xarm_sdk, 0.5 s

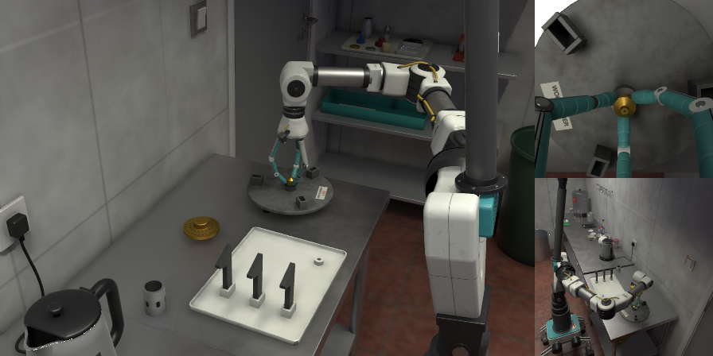R 539 -375 62, 0 0 -100, 87 -49 0, 19, tips 0 -15 199, 14 8 199, -14 8 200. Base. Camera 37 989 897, 34 -80 -50, -92 -40 2
arm.set_servo_cartesian([538.9, -375.5, 62.4, -179.9, 0.0, 60.7])
arm.set_gripper_position(91)
arm.move_thumb(0.0, -14.7, 198.8)
arm.move_index(14.3, 8.0, 199.4)
arm.move_middle(-14.0, 8.3, 199.5)
base.move(0.0, 0.0, 0.0)

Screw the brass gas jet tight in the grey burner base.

arm.set_servo_cartesian([539.5, -374.7, 62.8, -179.8, 0.1, -9.6])
arm.set_gripper_position(20)
arm.move_thumb(0.0, 2.2, 192.9)
arm.move_index(-8.4, -4.4, 189.7)
arm.move_middle(8.1, -5.4, 189.5)
base.move(0.0, 0.1, 0.0)
